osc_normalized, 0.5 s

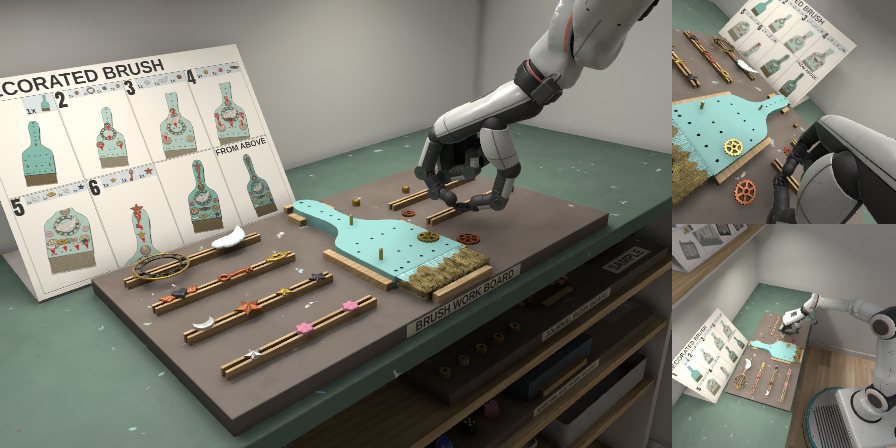R 415 -492 851, 3 0 -100, 100 -8 3, 8, tips 24 45 154, 25 86 157, 9 63 89, -14 60 80, -31 59 72. Base. Camera 183 320 1205, 44 -80 -41, -89 -46 -4

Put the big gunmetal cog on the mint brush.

[0.525, 0.345, 0.063, 0.000, 0.000, 0.000, 1.00, 0.005, 0.019, -0.005, 0.000, -0.019, -0.004, 0.000, 0.000, 0.000, 0.000, 0.000, 0.000, 0.000, 0.000, 0.000, 0.000, 0.000, 0.000]
